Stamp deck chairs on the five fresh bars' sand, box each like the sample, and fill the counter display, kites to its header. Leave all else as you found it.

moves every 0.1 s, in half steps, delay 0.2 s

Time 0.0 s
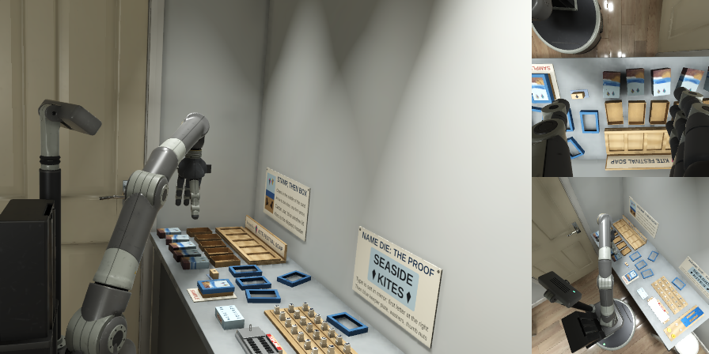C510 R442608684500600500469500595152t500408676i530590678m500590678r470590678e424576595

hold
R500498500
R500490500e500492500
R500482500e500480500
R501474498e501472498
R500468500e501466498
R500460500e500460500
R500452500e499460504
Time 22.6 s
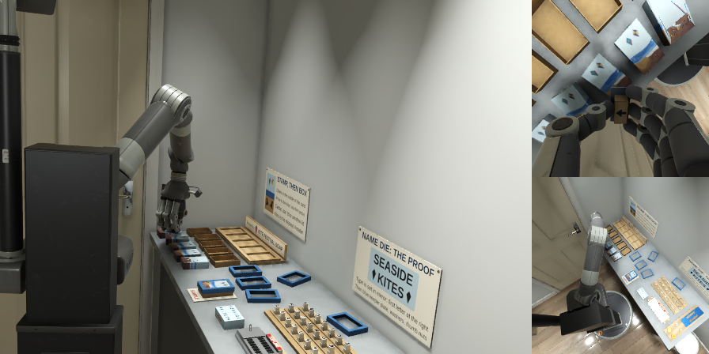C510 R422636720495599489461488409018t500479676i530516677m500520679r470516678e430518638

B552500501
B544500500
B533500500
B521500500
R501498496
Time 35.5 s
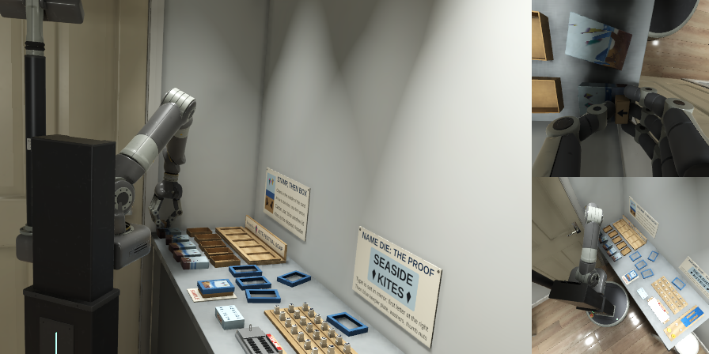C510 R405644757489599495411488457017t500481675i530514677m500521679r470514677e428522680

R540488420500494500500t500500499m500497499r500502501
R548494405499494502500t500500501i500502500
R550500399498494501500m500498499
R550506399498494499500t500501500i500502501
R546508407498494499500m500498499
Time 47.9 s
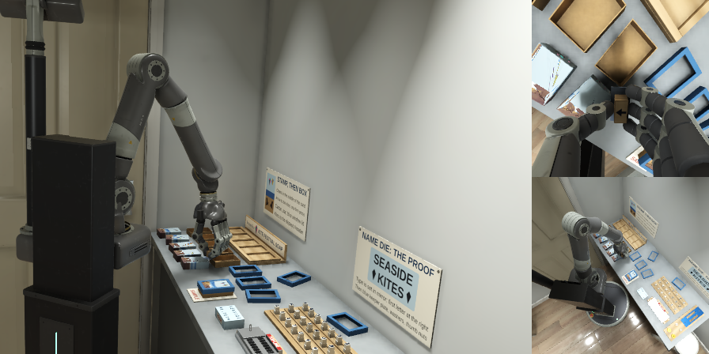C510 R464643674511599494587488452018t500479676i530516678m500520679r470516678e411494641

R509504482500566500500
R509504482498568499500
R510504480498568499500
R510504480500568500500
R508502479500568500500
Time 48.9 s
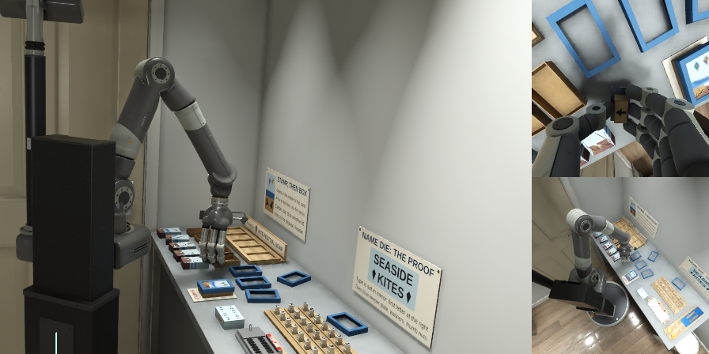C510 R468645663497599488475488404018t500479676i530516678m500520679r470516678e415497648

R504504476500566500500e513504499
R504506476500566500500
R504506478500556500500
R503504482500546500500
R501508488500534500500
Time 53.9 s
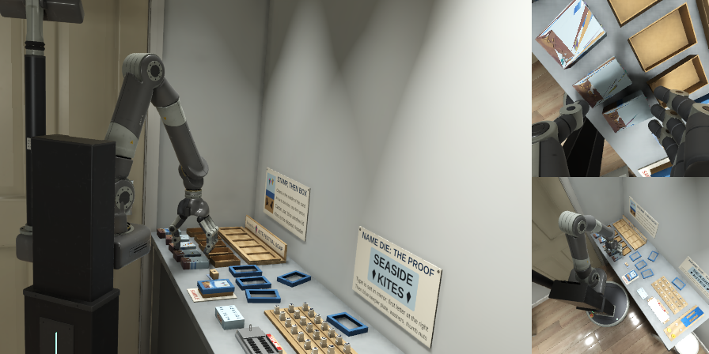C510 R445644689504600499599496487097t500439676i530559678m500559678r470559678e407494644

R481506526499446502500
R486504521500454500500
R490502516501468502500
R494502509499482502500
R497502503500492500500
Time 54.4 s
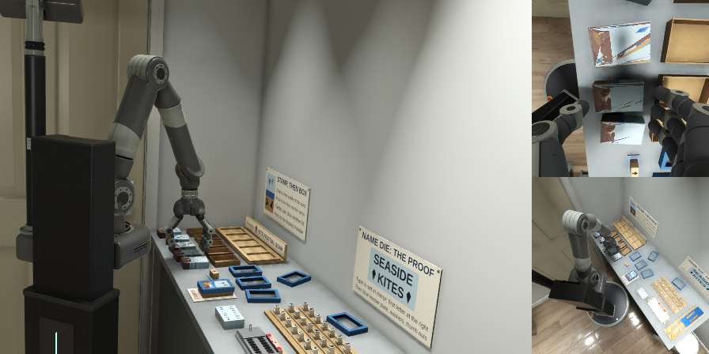C510 R440646696502600501592498538097t500439676i530559678m500559678r470559678e410496646

hold
hold
hold
R500508500
R500514500
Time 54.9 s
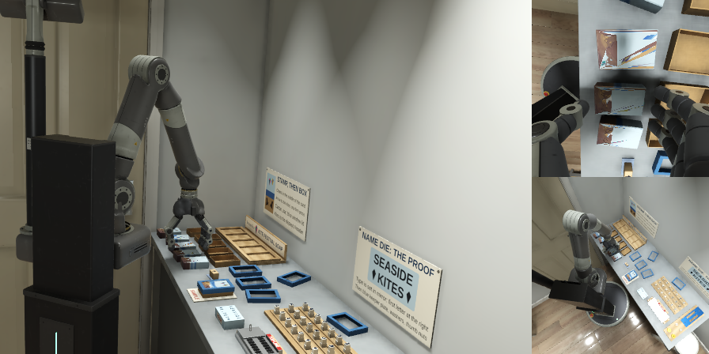C510 R440646697502600501590498543097t500439676i530559678m500559678r470559678e411496646

R500518500
R500520500
R500522500
R500520500t500506500i500496500m500496500r500496500
R500514500t500511500i500489500m500488500r500488500
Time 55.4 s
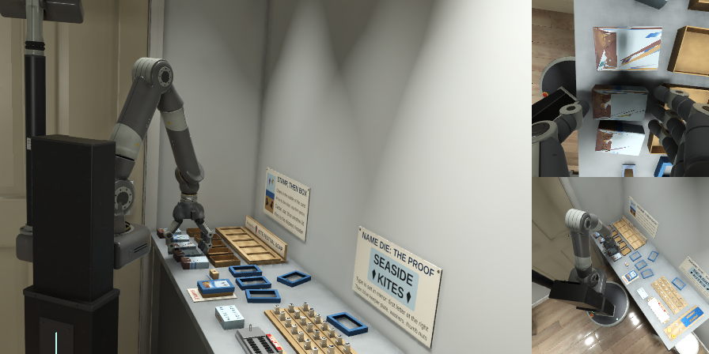C510 R439651697502600501590498543097t500439676i530559678m500559678r470559678e413497650

Rt500503500i500499500m500499500r500499500
R502502501t500503500i500501500m500501500r500501500
Rt500506500i500501500m500501500r500501500
Ri500499500m500499500r500498500
Rt500508500i500496500m500496500r500496500
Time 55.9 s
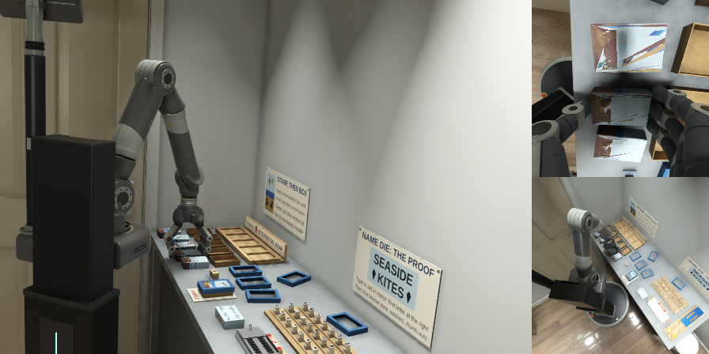C510 R440653697502600501590498543089t500444676i530556678m500556678r470556678e415499652

Ri500495500m500495500r500495500
Rt500507500m500494500
Ri500495500r500494500
Rt500508500r500495500
R500498500
R500486500
R504472501
R517454507500502500500
R539444517
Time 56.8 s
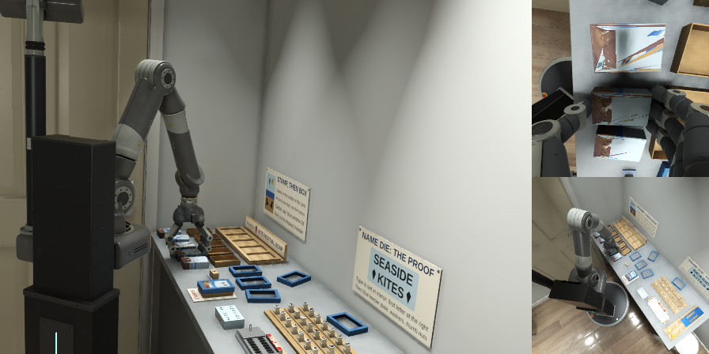C510 R440652697502600501590498543086t500446676i530555678m500555678r470555678e414498651

R570456531500504500500
R594478544500506500500
R596498544499506502500
R583508537500504500500
R557508526501504498500
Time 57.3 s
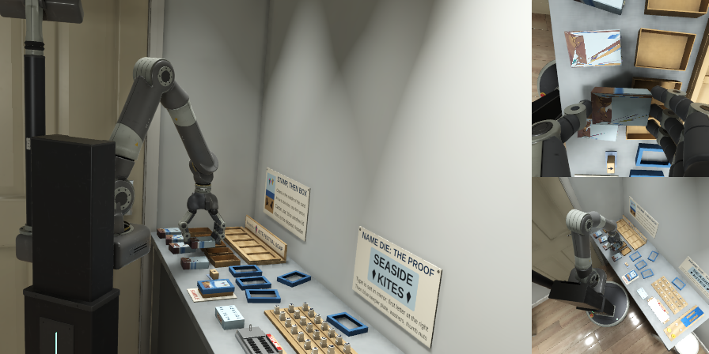C510 R454641703502600501592498540086t500446676i530555678m500555678r470555678e416498649

R533506515
R514502508
hold
R500498500
hold
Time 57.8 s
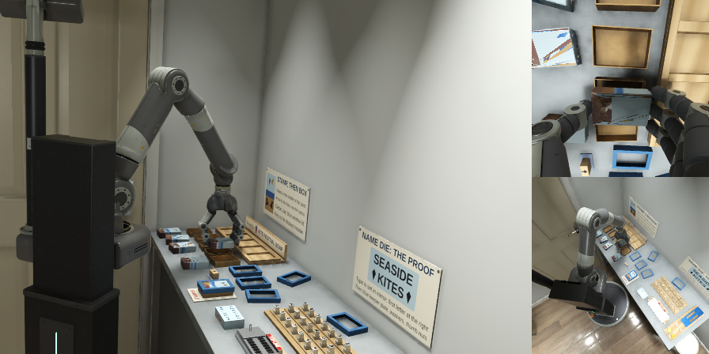C510 R468643710501600501593499537086t500446676i530555678m500555678r470555678e424503655

R500500500
R498504501
R495506503
R493508504
R493510502
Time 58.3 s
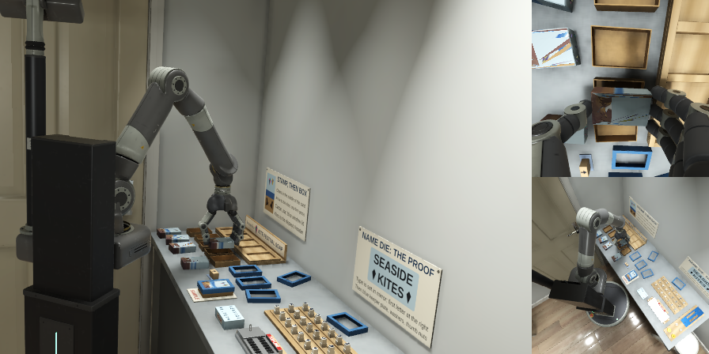C510 R468644710502600501593498537086t500446676i530555678m500555678r470555678e424503655

R498512501
R500514500
R500514500
R500516500
R498516499
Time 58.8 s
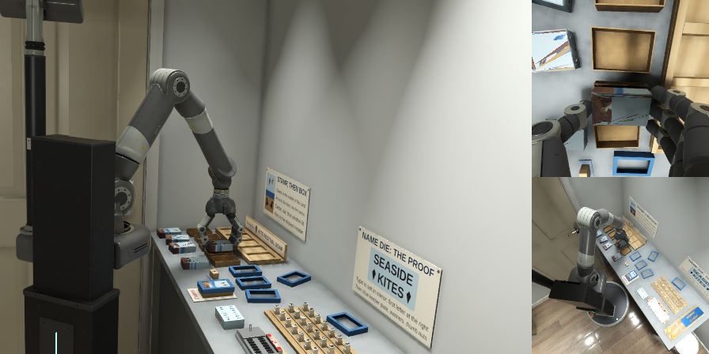C510 R467647711502600501593498537086t500446676i530555678m500555678r470555678e425505657

R496514499
R495510497
R491506495t500506500i500497500m500497500r500497500
R493502496t500502500i500499500m500499500r500499500
R496502499t500499500i500501500m500501500r500501500
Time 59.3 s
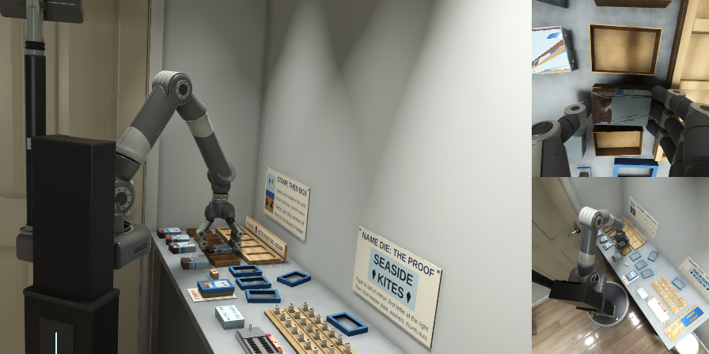C510 R466651710502600501593498537086t500446676i530555678m500555678r470555678e427506659

Rt500498500i500502500m500502500r500502500
Rt500497500i500503500m500503500r500503500
Rt500496500i500505500m500505500r500505500
Rt500492500i500507500m500507500r500506500
Ri500505500m500504500
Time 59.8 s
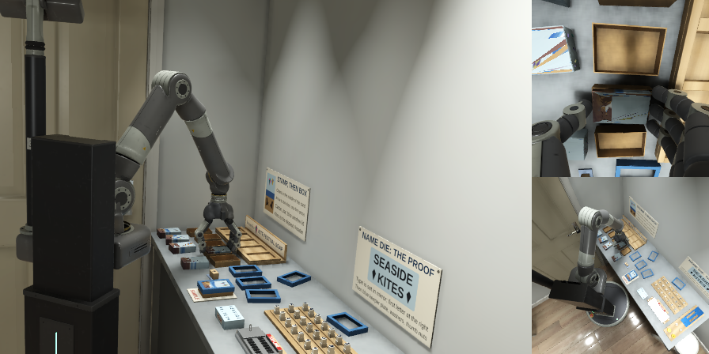C510 R466651710502600501593498537090t500443676i530557678m500557678r470557678e426506659

Ri500502500r500502500
R500496500
R500484500
R502472501
R504474501
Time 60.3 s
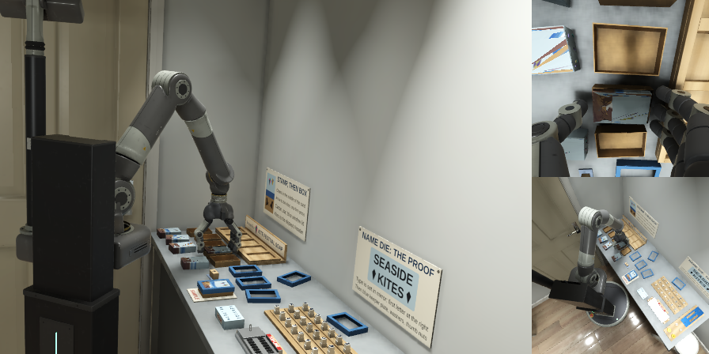C510 R465651710502600501593498537103t500436676i530562679m500562678r470562678e426506659

R506482502
hold
R502498501
hold
hold
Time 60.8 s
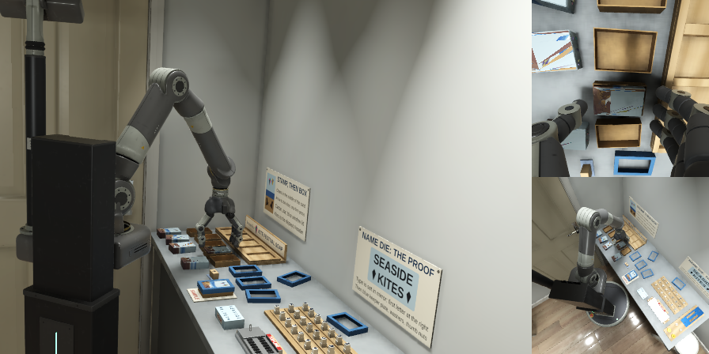C510 R466646710502600501593498537103t500436676i530562679m500562678r470562678e424504657

R500508500
R498514499499498502500
R498518499
R501520498500500500500
R501520498
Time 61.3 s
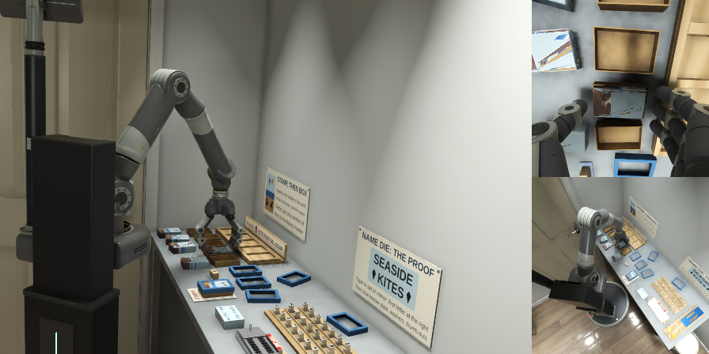C510 R466648710501600501592499538103t500436676i530562679m500562678r470562678e425505657

R500518500
R500516500
R500516500t500506500i500497500m500497500r500496500
R500512500i500489500m500489500r500489500
R500506500t500508500
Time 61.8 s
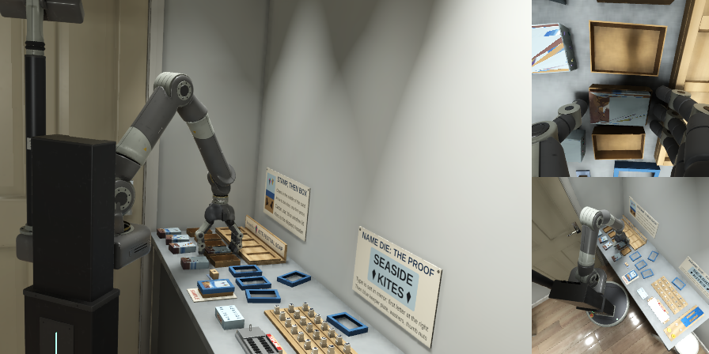C510 R466653710501600501593499538103t500436676i530562679m500562678r470562678e428507660

R500502500t500500499i500502500m500502500r500502500
Rt500503500i500504500m500504500r500503500
Rt500506500i500502500m500502500r500501500
Ri500499500m500499500
Rt500507500i500496500m500496500r500496500
hold
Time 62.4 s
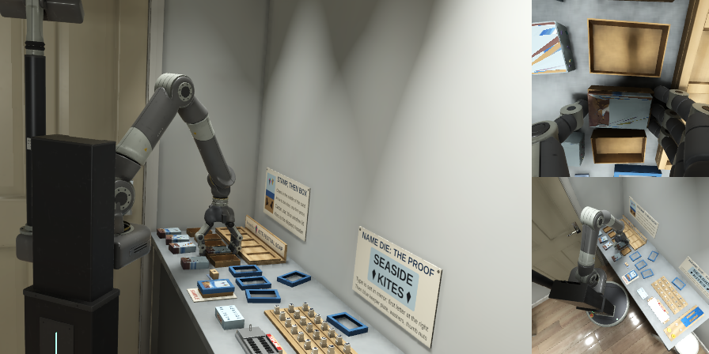C510 R466655710501600501593499538095t500441676i530559679m500559678r470558678e428508661

Rr500495500
hold
Rt500506500
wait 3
R500486500
R502468501
R515446506
R534432513499500502500
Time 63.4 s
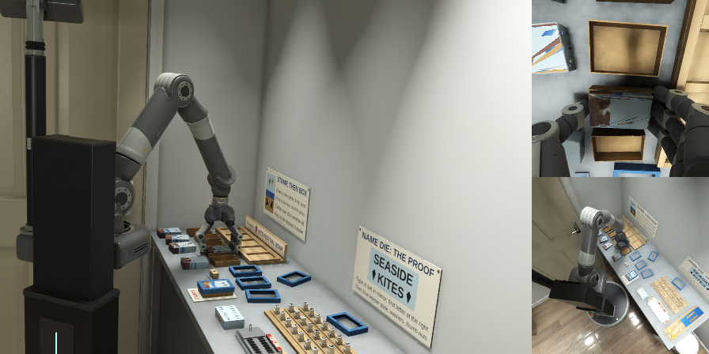C510 R466653710501600501593499538092t500442676i530558679m500557678r470557678e428507660

R564444525497498505500e527510493
R590466537495498509500
R599492541495500509500
R588508536498498508500
R562510525499498504500
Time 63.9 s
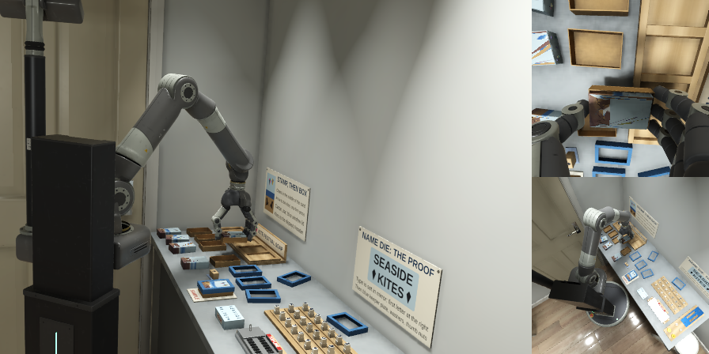C510 R482640717496600499592504539092t500442676i530558679m500557678r470557678e432508658

R538506514499500502500
R517502507
hold
hold
hold
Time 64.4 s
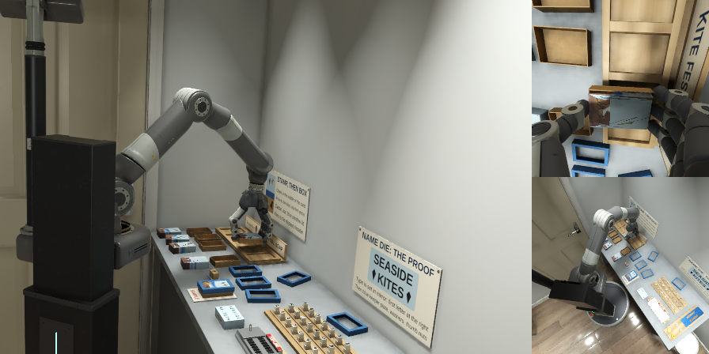C510 R495642722493600497592508539092t500442676i530558679m500557678r470557678e442518664

R498506499501498498500
R496512499
R496516499
R498518499
R500518500
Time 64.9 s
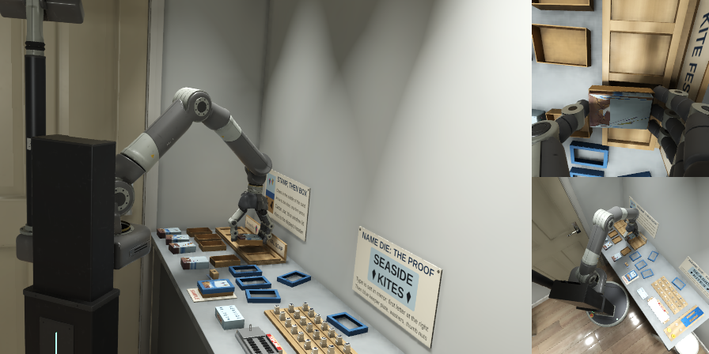C510 R494643722494600497591507540092t500442676i530558679m500557678r470557678e442518664

R500516500
R498514499
R498514499t500505500r500497500
R500510500t500502500i500499500m500499500r500499500
R502504501t500499500i500501500m500501500r500501500
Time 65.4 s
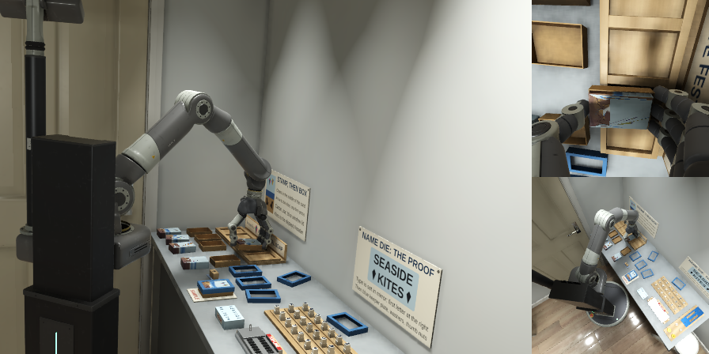C510 R494648721494600497591507540092t500442676i530558679m500557678r470557678e444520665

R500504500t500498500i500503500m500503500r500503500
Rt500497500i500505500m500504500r500504500
Rt500497500r500504500
Rr500504500
Ri500504500r500504500
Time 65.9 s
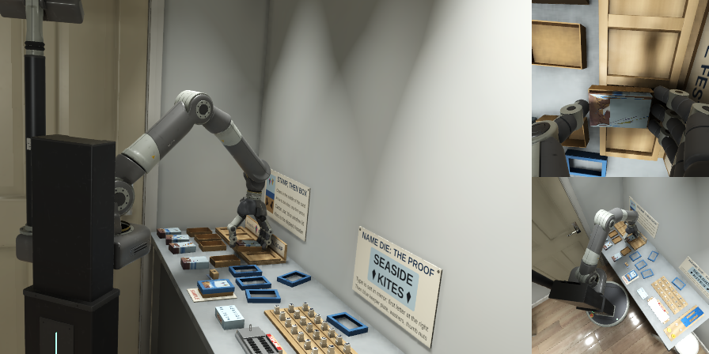C510 R494649722494600498591506540098t500439676i530559678m500560679r470558678e444521666

R501502498i500505500r500504500
R501490498r500504500
R501478498i500504500
R501470496t500499500i500499500r500501500
R500470485t500496500i500501500m500504500r500502500
R500478461501502498500t500495500
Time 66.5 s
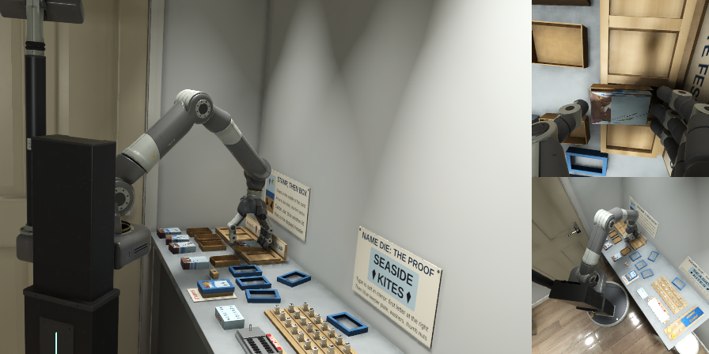C510 R494647721494600497591507540100t500438676i530564678m500561678r470563678e443520665

R501486434
R501494405501502496500
R502500385502504494500
R500506376503504495500
R502510378503504497500
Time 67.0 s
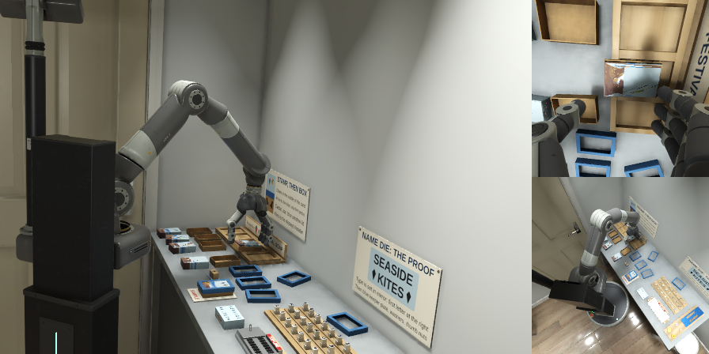C510 R494642707496600498592504539108t500433676i530565678m500565679r470565678e439512656

R502514393501504496500
R501516411499502496500
R500514438499502498500
R500510463
R500504484
